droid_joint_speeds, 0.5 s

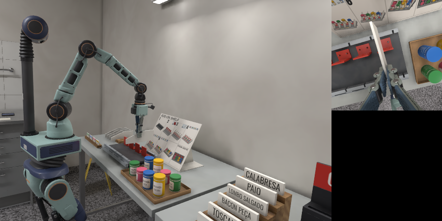R joints 38 18 7 111 -3 51 -17, 404 -228 1036, 0 0 -100, -21 -98 0, 4. Torso joints 406. Base. Camera -477 -1231 1382, 74 66 -14, 67 -74 5

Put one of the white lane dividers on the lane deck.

[0.18, 0.22, -0.02, 0.04, -0.04, -0.26, -0.17, 1.00, 0.000, 0.000, 0.000, 0.000]
